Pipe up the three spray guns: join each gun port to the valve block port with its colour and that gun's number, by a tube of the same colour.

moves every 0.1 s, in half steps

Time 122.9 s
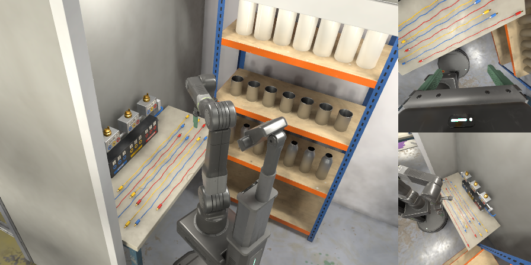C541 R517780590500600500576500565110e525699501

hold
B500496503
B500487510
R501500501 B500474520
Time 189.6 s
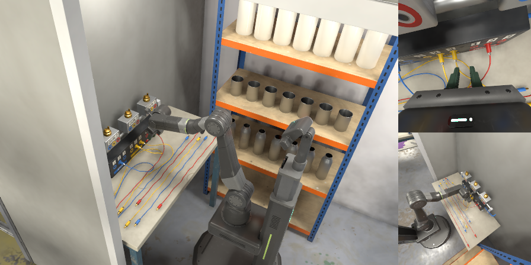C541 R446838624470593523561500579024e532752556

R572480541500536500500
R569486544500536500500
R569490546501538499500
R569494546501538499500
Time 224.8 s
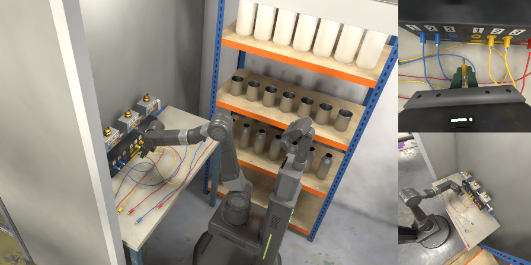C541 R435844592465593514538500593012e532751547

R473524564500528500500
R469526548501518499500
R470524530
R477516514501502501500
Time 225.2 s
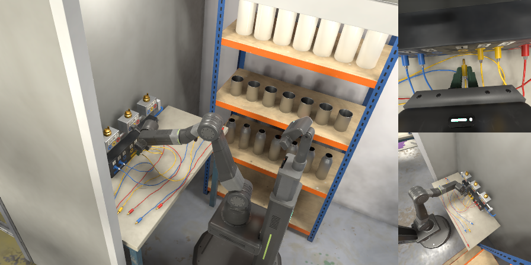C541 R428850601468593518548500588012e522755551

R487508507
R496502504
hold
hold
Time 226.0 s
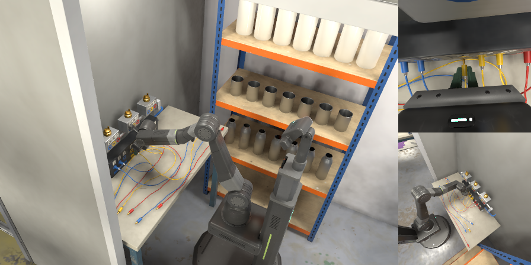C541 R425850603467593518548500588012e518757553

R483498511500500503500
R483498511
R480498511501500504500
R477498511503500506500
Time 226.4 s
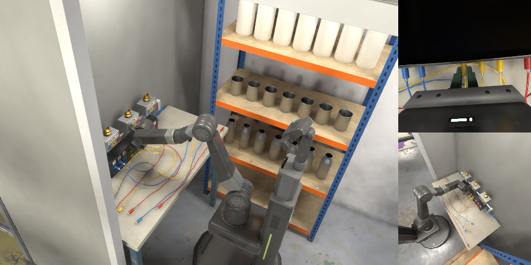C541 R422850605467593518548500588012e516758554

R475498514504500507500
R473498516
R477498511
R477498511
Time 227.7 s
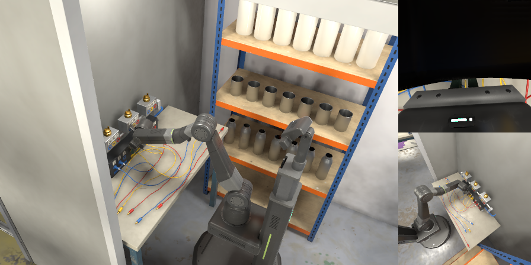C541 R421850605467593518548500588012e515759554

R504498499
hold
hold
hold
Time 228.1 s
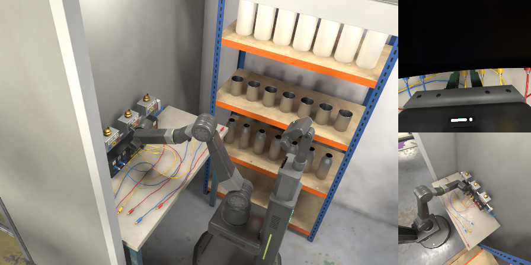C541 R421850605467593518548500588024e515759554

hold
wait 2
R507488496
R516476490
R530458476500496500500
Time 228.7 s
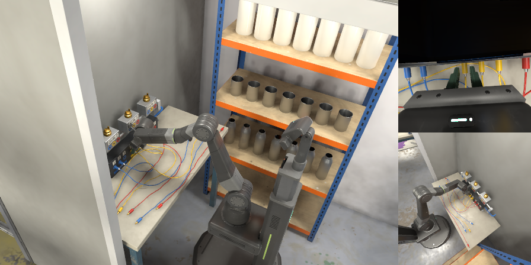C541 R423848604467593518548500588024e517757553

R538446462500490500500
R538448442500478500500
R531460426500468500500
R524472416500464500500
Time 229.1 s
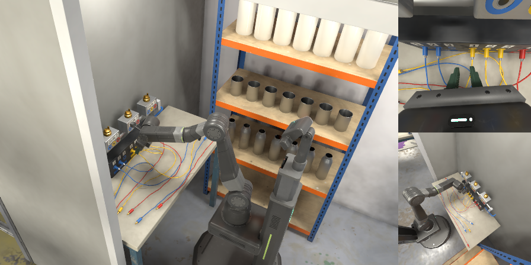C541 R430838592464593513534500594024e529752547

R519480412500464500500
R515486411499464499500
R514490409499464499500
R514494409500462500500
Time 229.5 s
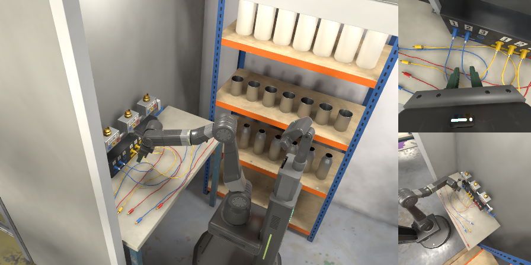C541 R434835573463593503508500600024e538749542

R511496409500462500500
R510498411499464499500
R510502411497464500500
R510504411499464501500
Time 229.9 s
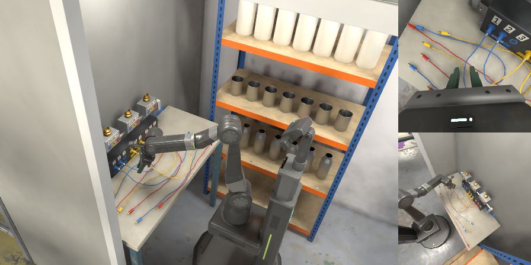C541 R436835553463593492480500598024e542747539

R511506409500464500500
R508508409500464500500
R508510409499462501500
R508514412499462499500
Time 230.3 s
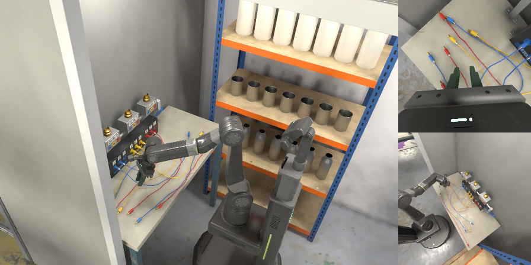C541 R438837534466593483453499588024e543747536

R510516414499464499500
R510520414500464500500
R511526415499464501500
R508532421497466500500
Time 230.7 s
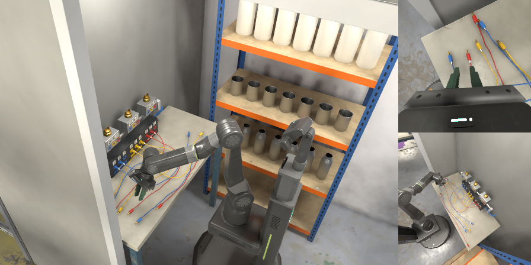C541 R440841515473593475431500573024e540748532

R508536429499470499500
R507538445500478500500
R507536462499488501500
R506526477499494501500
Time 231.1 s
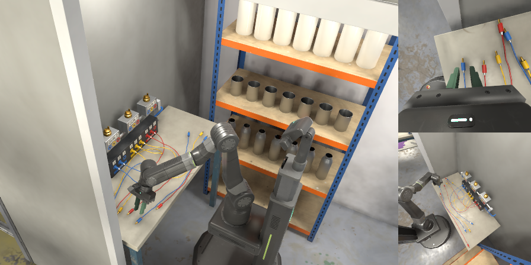C541 R441850502478593470420500560024e535750529

R504514490500498500500
R503506497
hold
hold
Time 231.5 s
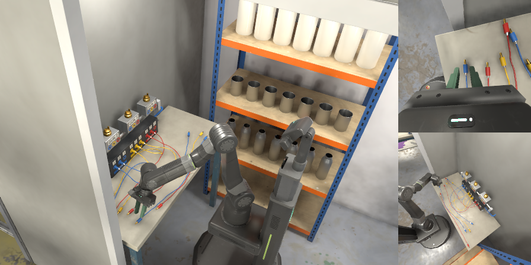C541 R441852500478593470419500559024e534750528

hold
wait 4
R500508503
R500520503
R500534500
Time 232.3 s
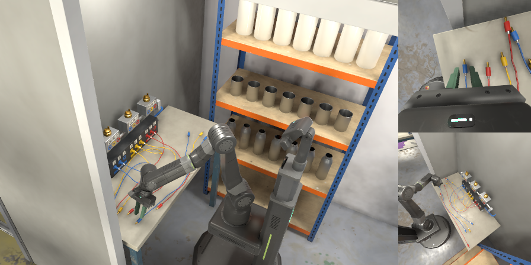C541 R441855501478593470419500559024e533750528

R500540500
R501538501
R501530501
R501518501
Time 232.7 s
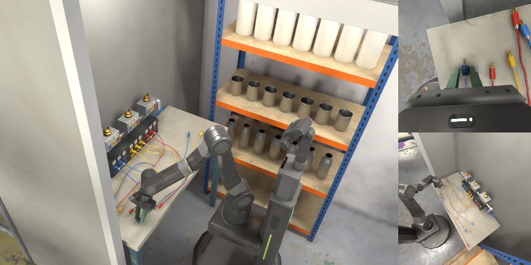C541 R441863501478593470419500559024e528752526

R501508501
hold
R503500500
R503500500500500500476
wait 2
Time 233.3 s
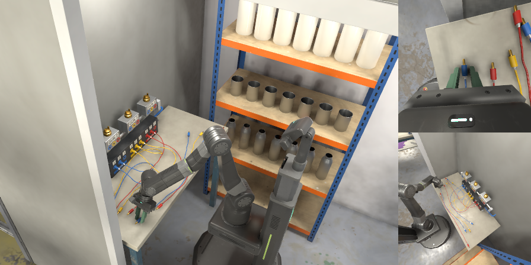C541 R441863501478593470419500559024e528752526

hold
hold
hold
R501496501
R501486501
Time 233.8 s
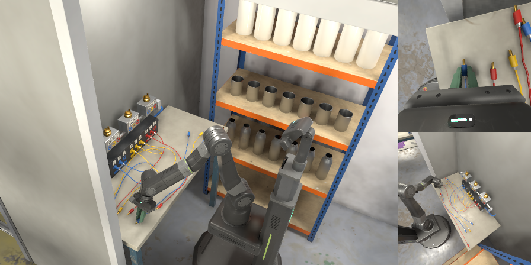C541 R441863501478593470419500559012e528752526

R503474503
R506462506
R506452508
R507454510
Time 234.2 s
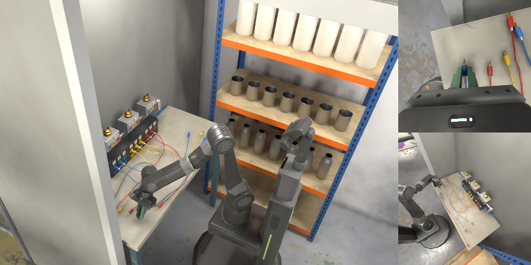C541 R442856501478593470419500559012e532751528

R507466510
R506482506
R503494503
hold
hold
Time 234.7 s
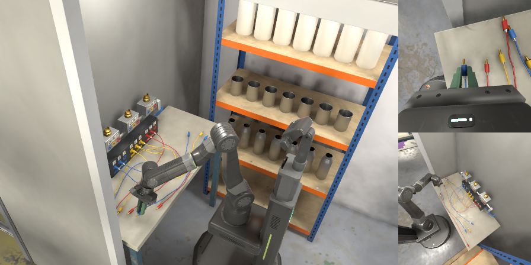C541 R443851503478593470419500559012e535750529

R500492511
R497484525500504500500
R496478547500514500500
R495474565500526500500
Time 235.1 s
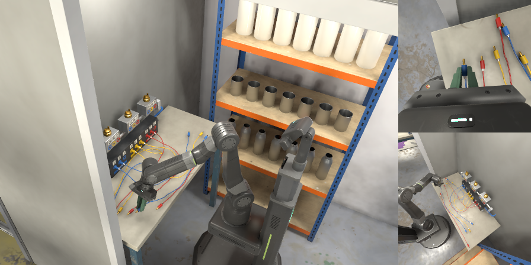C541 R442849508477593471422500563012e537749531

R492476574500534500500
R492480574500536500500
R492484574501538501500
R492486574501538501500
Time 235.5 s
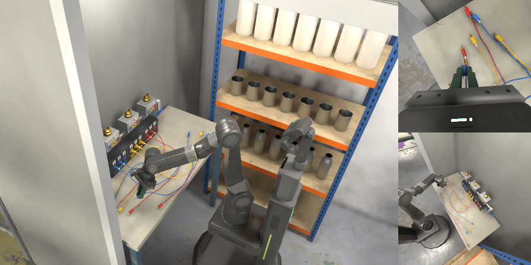C541 R440844524470593478442500581012e540748534

R492488574500538500500
R490490575500538500500
R490492575500538500500
R490492575500538500500
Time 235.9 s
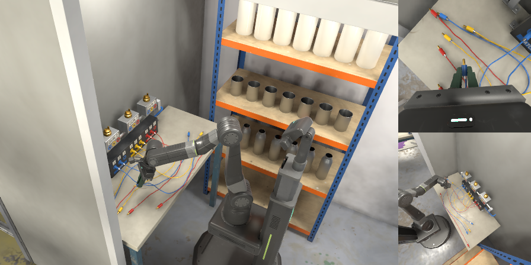C541 R437842540465593487467501594012e541748537

R490494575501538501500
R490498575503538500500
R489500574501538499500
R486500574500538500500
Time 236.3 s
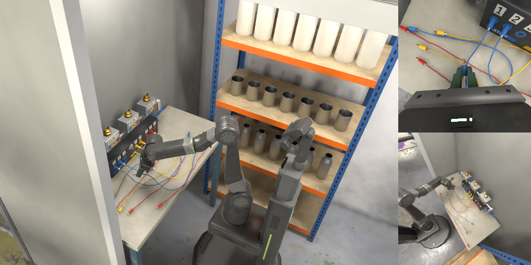C541 R435842556463593498495500600012e538748539

R486500574501538501500
R486502574501538501500
R482508572500538500500
R478510571500538500500
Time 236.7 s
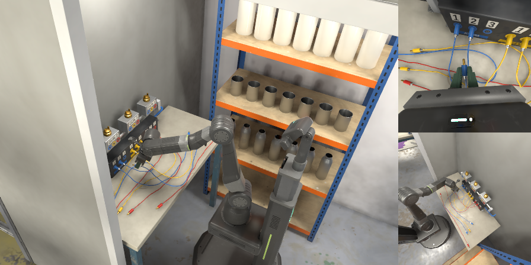C541 R431843572464593509524500597012e532750542

R473516567500536500500
R468520561501534501500
R463524548501524501500
R466524531500512500500
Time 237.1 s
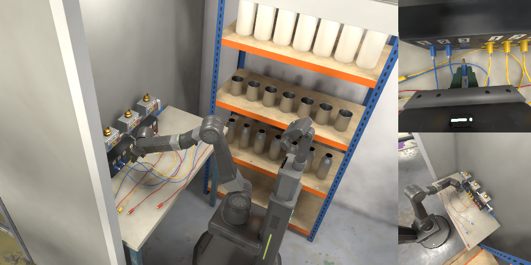C541 R423847585467593517546500589012e521755546

R476518518
R486510511
R496502504501500501500
R500500500
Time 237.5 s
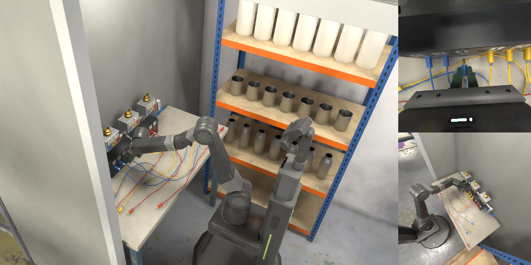C541 R419850588467593518548500588012e517757547

hold
hold
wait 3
R503498497
hold
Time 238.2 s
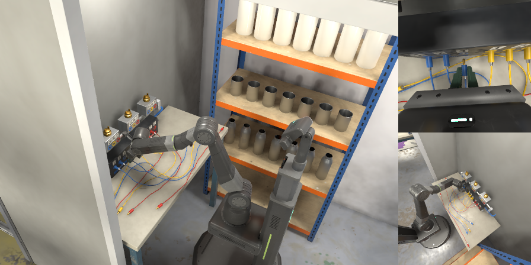C541 R419850588467593518548500588012e517757547

hold
R501498501
hold
hold
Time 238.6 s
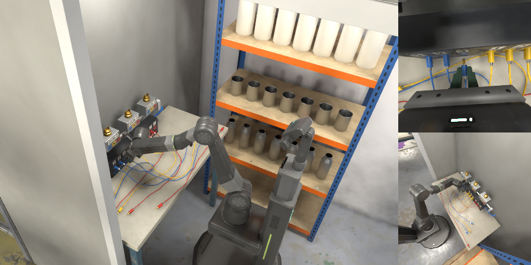C541 R419850588467593518548500588012e517757547

R494498503
R486496509
R483498511
R483498511
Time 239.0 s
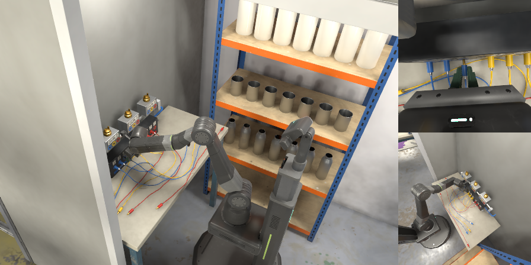C541 R416850590467593518548500588012e514758548

R482498510501500504500
R480498511
R477498514503500506500
R473498516
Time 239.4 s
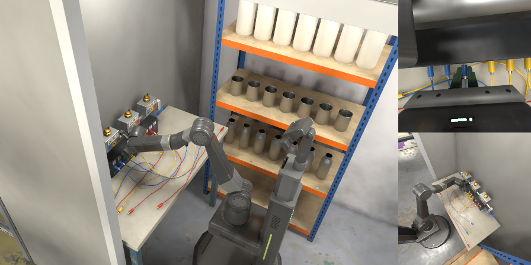C541 R414850591467593518548500588012e512760549

R473498516504500507500
R476498513
hold
hold
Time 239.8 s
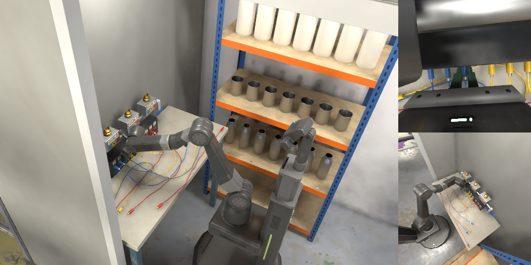C541 R413850591467593518548500588012e511761549

hold
R492500506501500504500
R503500500500500500500
R506500497
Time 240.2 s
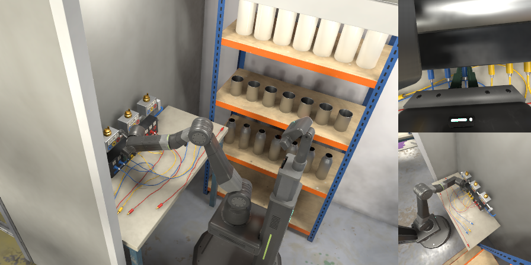C541 R413850591467593518548500588012e511760549

R507500496
hold
hold
R506500497499500499512
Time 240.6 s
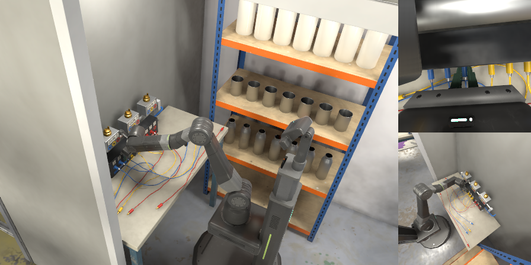C541 R413850591467592518548500588012e512760549

R504500499
hold
hold
hold
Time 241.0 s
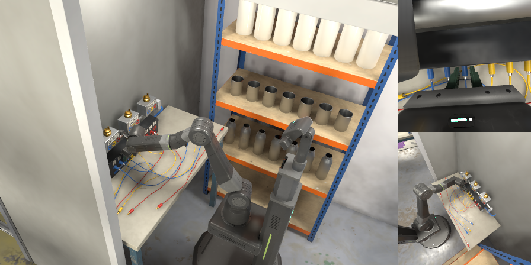C541 R413850591467593518548500588024e512760549

hold
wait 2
R508488497
R518476493
R535460490500502500500
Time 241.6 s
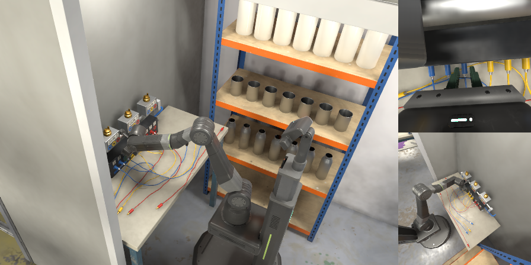C541 R415848590467593518548500588024e514759548

R554448494500506500500
R574450511500514500500
R588460531500522500500
R595472546500528500500
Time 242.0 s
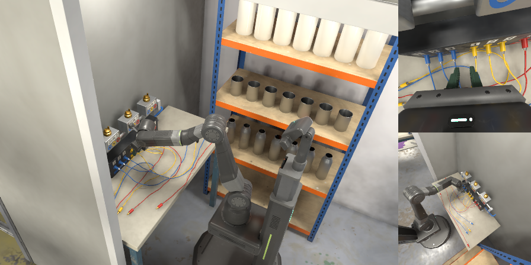C541 R430838593469593521557500582024e528752547

R596480551500532500500
R595486555500534500500
R594490556501534499500
R594492559501534499500
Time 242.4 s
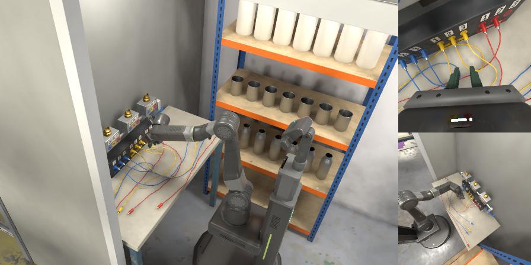C541 R450835605475593528575500566024e540748547

R594494559500534500500
R594496559500534500500
R591498559500534497500
R591500559500534497500
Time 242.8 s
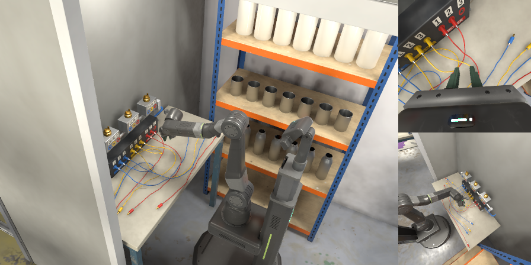C541 R470834618483593533589500545024e548747547

R591500562500534500500
R591502562500534500500
R591502562501532499500
R589504560501532499500
